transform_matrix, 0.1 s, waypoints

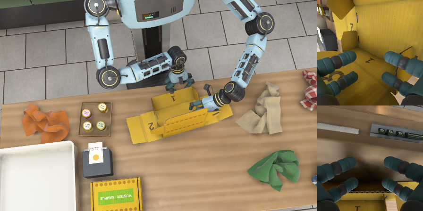R 334 31 14, 30 0 -95, -1 100 0, 36, tips 19 -26 111, 19 26 111, -19 26 110, -19 -27 111. L 495 41 83, 1 -74 -67, 0 67 -74, 36, tips 18 26 111, 19 -26 111, -19 -26 111, -19 26 111. Base. Camera 863 -200 1411, -32 7 -94, 27 96 -2
right matrix: -0.954 -0.010 0.299 0.334 -0.010 1.000 0.004 0.031 -0.299 0.001 -0.954 0.014; gripper: 0.036; thumb: 0.019 -0.026 0.111; index: 0.019 0.026 0.111; middle: -0.019 0.026 0.110; ring: -0.019 -0.027 0.111
left matrix: -1.000 -0.001 0.013 0.495 -0.010 0.673 -0.740 0.041 -0.008 -0.740 -0.673 0.083; gripper: 0.036; thumb: 0.018 0.026 0.111; index: 0.019 -0.026 0.111; middle: -0.019 -0.026 0.111; ring: -0.019 0.026 0.111
base: 0.000 0.000 0.000

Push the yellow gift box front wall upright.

right matrix: -0.966 -0.006 0.259 0.352 -0.005 1.000 0.005 0.030 -0.259 0.004 -0.966 0.026; gripper: 0.037; thumb: 0.019 -0.027 0.110; middle: -0.019 0.026 0.111
left matrix: -1.000 -0.005 0.010 0.495 -0.011 0.668 -0.744 0.041 -0.003 -0.744 -0.668 0.078; gripper: 0.038; middle: -0.019 -0.027 0.111; ring: -0.019 0.035 0.114
